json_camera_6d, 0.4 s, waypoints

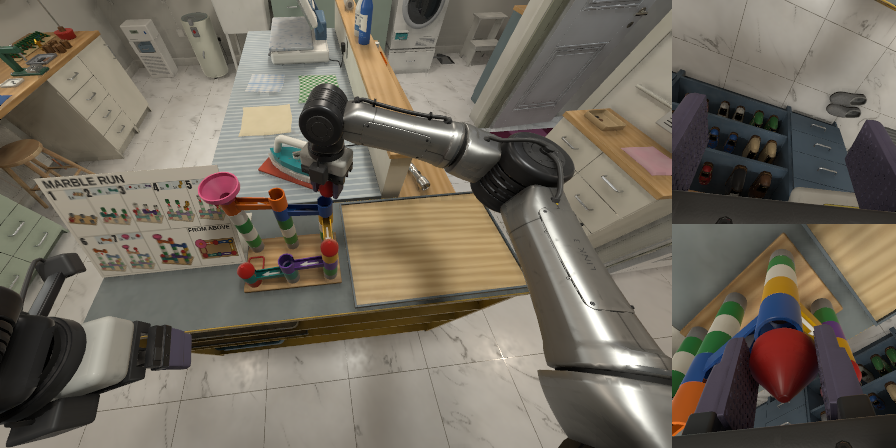R -18 -87 518, 0 53 84, 91 34 -22, 40. L -238 168 265, 0 54 84, 95 -26 17, 94. Base. Head -18 57. Camera 653, 0 -54 -84
{"right": {"position": [-0.018, -0.087, 0.518], "rotation": [0.409, -0.772, 0.487, 0.913, 0.344, -0.221], "gripper": 0.040}, "left": {"position": [-0.238, 0.168, 0.265], "rotation": [-0.308, -0.802, 0.512, 0.951, -0.259, 0.166], "gripper": 0.094}, "base": [0.000, 0.000, 0.000], "head": [-0.313, 1.003]}

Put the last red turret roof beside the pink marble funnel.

{"right": {"position": [-0.093, -0.080, 0.478], "rotation": [0.406, -0.772, 0.490, 0.914, 0.341, -0.220], "gripper": 0.030}, "left": {"position": [-0.238, 0.168, 0.265], "rotation": [-0.308, -0.802, 0.512, 0.952, -0.260, 0.165], "gripper": 0.094}, "base": [0.000, 0.000, 0.000], "head": [-0.313, 1.003]}
